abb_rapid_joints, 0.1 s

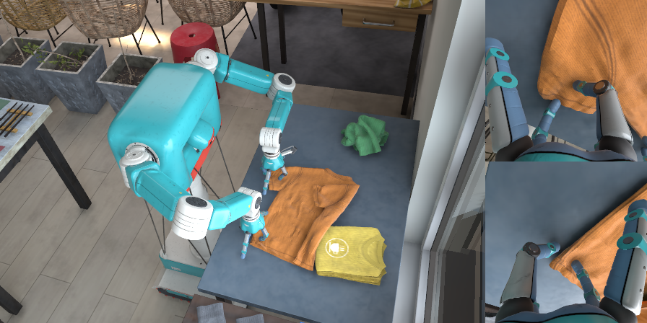R joints 97 55 -116 119 84 -51 90, 375 -216 13, 0 1 -100, 99 -14 0, 29, tips 0 -22 123, 96 0 108, 0 21 122, -93 0 111. L joints 62 28 -67 107 -114 95 81, 365 60 13, 0 -1 -100, 100 -10 0, 31, tips 0 23 123, 97 0 108, 0 -22 123, -96 0 108. Torso joints 412. Base. Camera 765 -1001 1369, -30 60 -74, 94 32 -12
T_ROB_R: MoveAbsJ [96.8,55.0,-115.9,119.4,84.2,-50.8,89.5], vmax, fine, tool0;
T_ROB_R: g_MoveTo 29.5;
T_ROB_R: Set_thumb [0.0,-21.9,123.5];
T_ROB_R: Set_index [96.5,0.0,108.2];
T_ROB_R: Set_middle [0.0,21.0,122.4];
T_ROB_R: Set_ring [-93.4,0.0,111.1];
T_ROB_L: MoveAbsJ [62.3,27.5,-67.1,107.4,-113.7,95.3,81.1], vmax, fine, tool0;
T_ROB_L: g_MoveTo 31.2;
T_ROB_L: Set_thumb [0.0,22.6,122.7];
T_ROB_L: Set_index [96.8,0.0,108.0];
T_ROB_L: Set_middle [0.0,-22.0,122.5];
T_ROB_L: Set_ring [-96.5,0.0,108.4];
Set_torso [412.4];
Set_base [0.0,0.0,0.0];

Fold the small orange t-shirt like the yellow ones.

T_ROB_R: MoveAbsJ [96.5,54.8,-116.0,119.2,84.4,-50.7,89.2], vmax, fine, tool0;
T_ROB_R: g_MoveTo 30.2;
T_ROB_R: Set_thumb [0.0,-22.7,123.3];
T_ROB_R: Set_index [96.0,0.0,108.6];
T_ROB_R: Set_middle [0.0,21.7,123.1];
T_ROB_R: Set_ring [-96.4,0.0,108.0];
T_ROB_L: MoveAbsJ [62.2,27.4,-67.3,107.1,-113.8,95.1,81.0], vmax, fine, tool0;
T_ROB_L: g_MoveTo 17.2;
T_ROB_L: Set_thumb [0.0,15.6,119.7];
T_ROB_L: Set_index [92.8,0.0,112.0];
T_ROB_L: Set_middle [0.0,-12.0,118.5];
T_ROB_L: Set_ring [-92.5,0.0,111.4];
Set_base [-0.2,0.0,0.0];
